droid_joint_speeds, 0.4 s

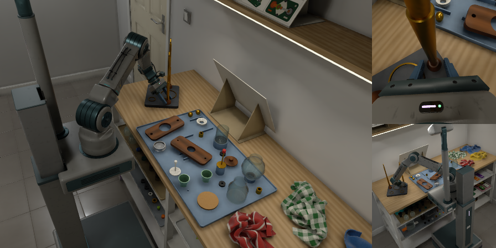R joints -36 60 15 83 -60 69 -37, 549 296 40, 35 -57 -74, -85 -53 0, 50. Torso joints 601. Base. Camera -140 -964 1024, 43 65 -63, 86 -51 7

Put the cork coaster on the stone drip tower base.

[-0.11, -0.14, 0.08, -0.05, 0.14, 0.21, -0.06, 0.55, 0.000, 0.000, 0.000, 0.000]
